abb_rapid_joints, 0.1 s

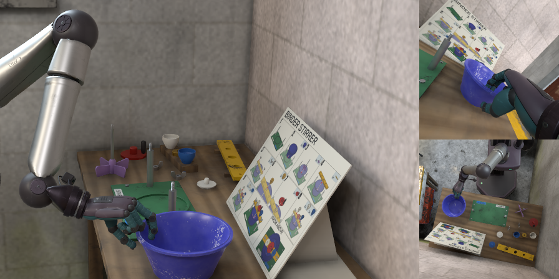R joints 25 55 -42 125 143 82 -147, 401 -344 73, 51 -20 -84, 78 -31 55, 32, tips 15 23 125, 23 70 125, 6 70 125, -10 40 66, -22 39 60. Torso joints 655. Base. Camera -10 -1604 746, 39 87 -32, 92 -39 4
MoveAbsJ [25.3,54.7,-42.2,124.5,143.1,81.8,-146.6], vmax, fine, tool0;
g_MoveTo 31.9;
Set_thumb [14.9,23.2,124.5];
Set_index [23.4,70.2,125.3];
Set_middle [6.0,70.0,125.0];
Set_ring [-9.8,40.3,66.0];
Set_little [-21.6,39.0,59.7];
Set_torso [655.5];
Set_base [0.0,0.0,0.0];

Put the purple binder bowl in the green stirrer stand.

MoveAbsJ [25.2,54.7,-42.2,124.5,143.1,81.7,-146.6], vmax, fine, tool0;
g_MoveTo 22.6;
Set_thumb [14.9,29.2,124.5];
Set_index [23.4,65.2,125.3];
Set_middle [6.0,66.0,125.0];
Set_ring [-10.1,40.4,66.5];
Set_little [-21.4,39.1,59.7];
Set_base [-0.2,-0.1,0.0];
